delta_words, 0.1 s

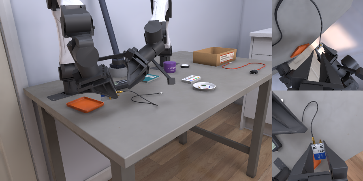R -79 242 664, 25 95 20, 14 17 -98, 34. L -29 228 699, -72 46 -52, 4 -72 -69, 24. Camera 315, -2 34 94, 100 5 0

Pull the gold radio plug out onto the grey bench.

R close 10 L up 1 near 1 tipaway 0
